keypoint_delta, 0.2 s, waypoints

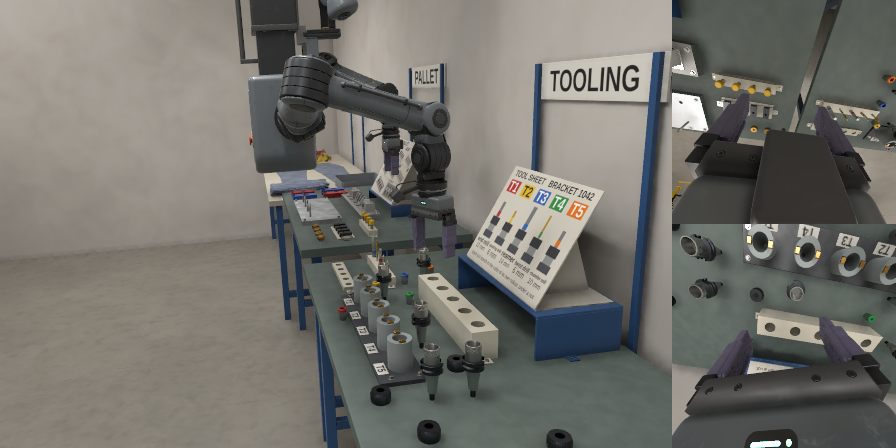R 205 366 1177, 2 100 -2, -49 3 87, 94. L 198 321 2064, 0 100 0, 16 0 -99, 94. Base. Camera 1446, -1 25 97, 100 5 0

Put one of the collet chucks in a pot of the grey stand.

R481535503517502517479498491 L500500500
